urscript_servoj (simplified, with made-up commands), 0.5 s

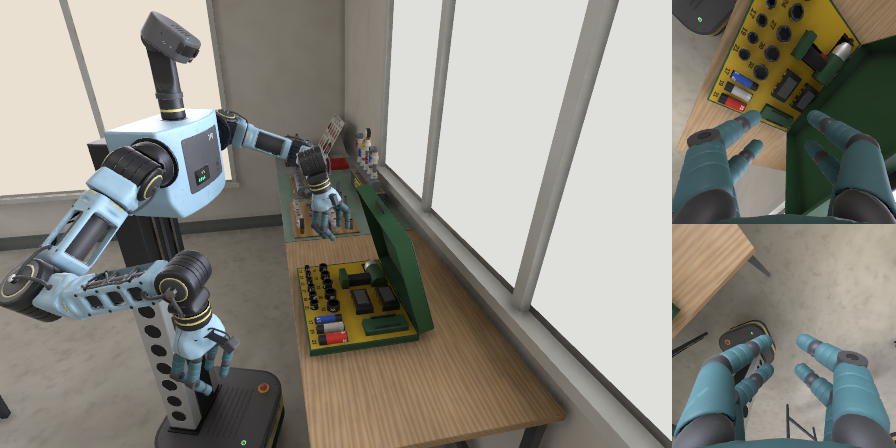R joints -33 51 40 119 62 -105 112, 302 -477 260, 0 0 -100, -34 -94 0, 24, tips 18 -20 131, 19 21 131, -19 20 131, -19 -20 131. L joints 66 18 -71 102 52 -104 -55, 473 27 312, 27 7 -96, 58 79 22, 48, tips 19 32 131, 19 -32 131, -19 -32 131, -19 32 131. Torso joints 852. Base. Camera 605 -919 812, -12 88 -45, 99 13 -1
right: servoj([-0.5725, 0.8852, 0.6969, 2.0845, 1.0734, -1.8351, 1.9482])
right: rq_move(199)
right: set_thumb([0.018, -0.020, 0.131])
right: set_index([0.019, 0.021, 0.131])
right: set_middle([-0.019, 0.020, 0.131])
right: set_ring([-0.019, -0.020, 0.131])
left: servoj([1.1474, 0.3208, -1.2388, 1.7769, 0.9149, -1.8189, -0.9524])
left: rq_move(146)
left: set_thumb([0.019, 0.032, 0.131])
left: set_index([0.019, -0.032, 0.131])
left: set_middle([-0.019, -0.032, 0.131])
left: set_ring([-0.019, 0.032, 0.131])
set_torso([0.852])
set_base([0.000, 0.000, 0.0000])

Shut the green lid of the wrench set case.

right: servoj([-0.5743, 0.8833, 0.6959, 2.0829, 1.0710, -1.8317, 1.9458])
right: rq_move(200)
left: servoj([1.4574, 0.2955, -1.1576, 1.1907, 1.2471, -1.8404, -1.9275])
left: set_thumb([0.019, 0.031, 0.131])
left: set_middle([-0.019, -0.031, 0.131])
left: set_ring([-0.019, 0.031, 0.131])
set_torso([0.853])
set_base([0.000, 0.000, 0.0002])
